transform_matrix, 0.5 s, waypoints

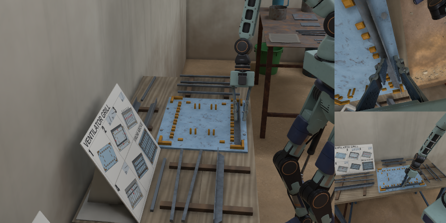R 421 -3 32, 13 34 -93, -93 38 0, 20. Base. Camera 1094 1494 860, -21 -87 -45, -97 24 -2
matrix: -0.351 -0.927 0.135 0.421 -0.861 0.376 0.341 -0.003 -0.367 0.004 -0.930 0.032; gripper: 0.020
base: 0.000 0.000 0.000

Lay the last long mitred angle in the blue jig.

matrix: -0.351 -0.927 0.135 0.441 -0.861 0.376 0.342 0.028 -0.368 0.003 -0.930 0.092
